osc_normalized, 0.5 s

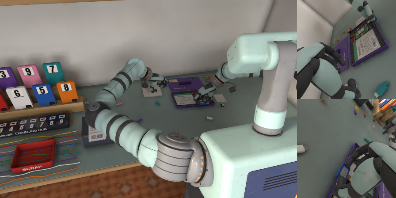R 520 -67 26, -1 0 -100, 12 99 0, 15, tips 14 20 91, 15 58 92, 5 38 54. L 611 125 72, 4 -17 -98, -25 95 -18, 19, tips 14 -17 90, 14 -62 91, 6 -37 62. Base. Camera -170 377 683, 75 -19 -63, -23 -97 1

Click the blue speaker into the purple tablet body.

[0.085, -0.007, -0.033, 0.000, 0.001, 0.027, 1.00, 0.000, 0.000, 0.000, 0.000, 0.000, 0.000, 0.000, 0.000, 0.000, 0.000, 0.000, 0.000, 0.000, 0.000, 0.000, 0.53, 0.000, 0.000, 0.000, 0.000, 0.000, 0.000, 0.000, 0.000, 0.000, 0.000, 0.000, 0.000]
